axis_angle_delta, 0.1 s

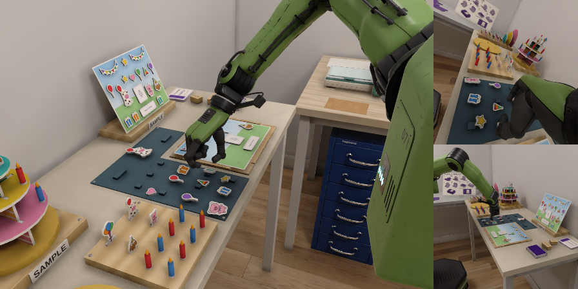R 429 -347 37, -3 12 -99, 64 76 7, 18, tips 17 23 107, 17 70 108, 6 43 74, -10 40 66. Base. Camera 230 346 522, 21 -84 -51, -97 -24 -1

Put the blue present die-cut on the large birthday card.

position: -1.8 1.9 -0.2; rotation: 0.03 -0.09 0.99 10.0; gripper: 1.9; thumb: 0.0 -0.1 0.0; index: 0.0 0.0 0.0; middle: 0.0 0.0 0.0; ring: 0.0 0.0 0.0
base: 0.0 0.0 0.0
